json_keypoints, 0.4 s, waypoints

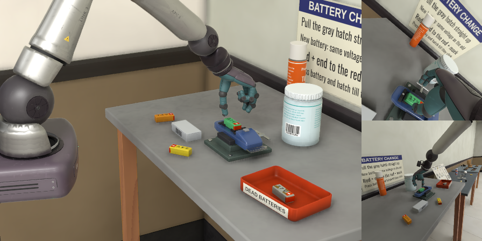R 584 253 1066, 0 0 -100, 95 32 0, 53, tips 15 13 125, 24 81 125, 6 81 126, -10 40 66, -21 39 59. Base. Camera 191 -1206 1633, 15 92 -37, 99 -17 -1
{"arm": {"points": [584.0, 253.2, 1185.8, 549.1, 241.8, 1065.9, 618.4, 265.0, 1065.7], "thumb": [15.1, 13.1, 124.7], "index": [24.0, 81.2, 125.3], "middle": [6.4, 81.3, 125.7], "ring": [-10.1, 40.4, 66.1], "little": [-21.2, 39.3, 59.3]}, "base": [0.0, 0.0, 0.000]}

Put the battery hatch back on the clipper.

{"arm": {"points": [462.4, 326.6, 1158.4, 424.2, 315.3, 1038.5, 500.4, 338.2, 1038.4], "thumb": [15.2, 9.0, 124.6], "index": [24.0, 84.4, 125.2], "middle": [6.3, 84.2, 125.6], "ring": [-10.2, 40.4, 66.2], "little": [-20.8, 39.3, 59.3]}, "base": [-0.1, -0.1, 0.000]}
